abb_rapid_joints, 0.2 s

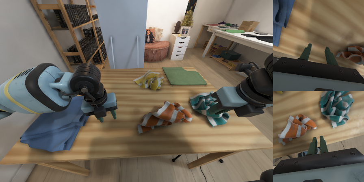R joints 148 75 -94 140 -85 93 72, 389 -309 440, 25 -3 -97, -13 -99 0, 11. L joints 119 32 -81 115 -91 94 91, 451 95 359, 2 -6 -100, 14 -99 6, 46. Torso joints 311. Base. Head -6 43. Camera 226 -8 716, 73 -7 -68, -10 -100 0
T_ROB_R: MoveAbsJ [148.1,75.2,-94.4,139.6,-85.1,93.1,71.8], vmax, fine, tool0;
T_ROB_R: g_MoveTo 10.8;
T_ROB_L: MoveAbsJ [118.9,32.5,-80.8,115.1,-91.2,94.0,90.6], vmax, fine, tool0;
T_ROB_L: g_MoveTo 45.8;
Set_torso [310.5];
Set_base [0.0,0.0,0.0];
Set_head [-5.7,42.9];

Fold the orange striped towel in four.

T_ROB_R: MoveAbsJ [148.1,75.3,-94.4,139.6,-85.1,93.1,71.8], vmax, fine, tool0;
T_ROB_L: MoveAbsJ [118.3,25.0,-81.2,113.7,-92.5,93.3,98.0], vmax, fine, tool0;
Set_base [-0.1,0.1,0.0];
